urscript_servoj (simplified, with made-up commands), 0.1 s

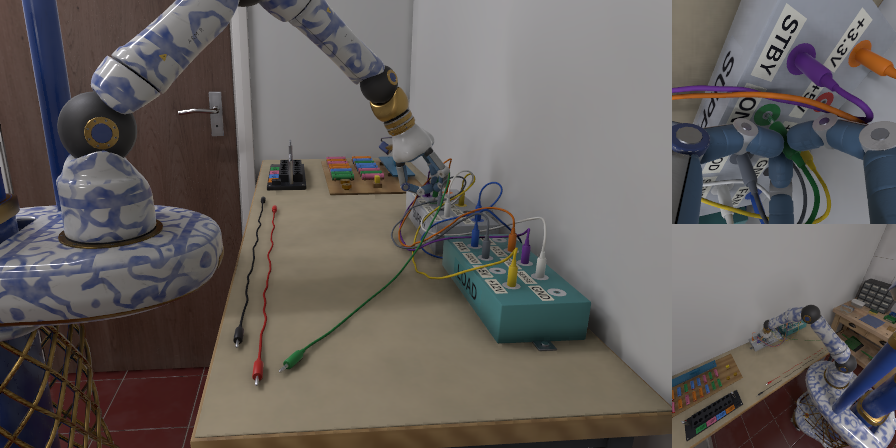R joints -24 41 1 89 -31 25 49, 658 213 934, 50 0 -86, 86 0 50, 7, tips 0 -9 130, 12 5 133, -12 4 133. Torso joints 539. Base. Camera 361 -862 1215, 8 95 -31, 100 -8 0
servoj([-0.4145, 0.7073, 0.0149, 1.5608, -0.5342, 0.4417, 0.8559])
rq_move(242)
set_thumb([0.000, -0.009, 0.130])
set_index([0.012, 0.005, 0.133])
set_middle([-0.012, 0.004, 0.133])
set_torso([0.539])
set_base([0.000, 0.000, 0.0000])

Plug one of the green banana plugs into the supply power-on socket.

servoj([-0.3148, 0.7472, 0.1435, 1.4439, -0.4418, 0.6235, 0.7163])
rq_move(255)
set_index([0.004, 0.002, 0.128])
set_middle([-0.004, 0.002, 0.128])
set_base([0.000, 0.000, 0.0003])
